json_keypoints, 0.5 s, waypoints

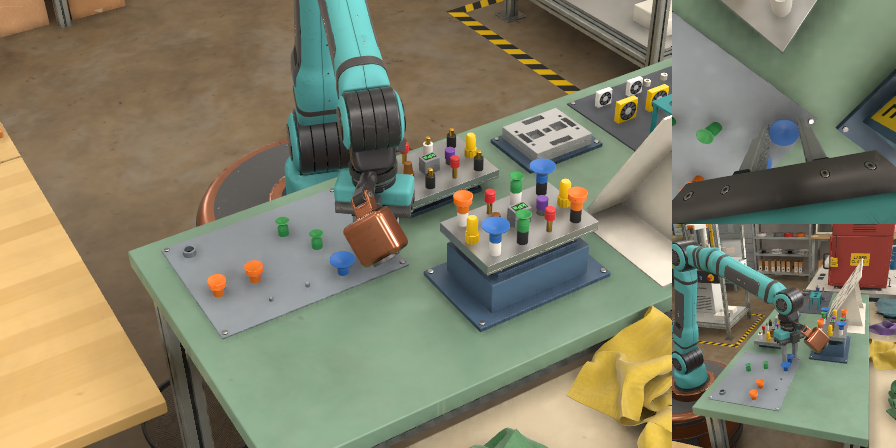R 755 31 24, 0 0 -100, 31 95 0, 36. Camera 2078 -114 1068, -80 5 -60, 11 99 -6
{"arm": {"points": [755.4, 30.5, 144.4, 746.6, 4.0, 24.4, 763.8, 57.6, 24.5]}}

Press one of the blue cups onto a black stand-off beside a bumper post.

{"arm": {"points": [754.0, 31.4, 179.5, 746.5, 10.2, 59.4, 760.4, 54.1, 59.6]}}
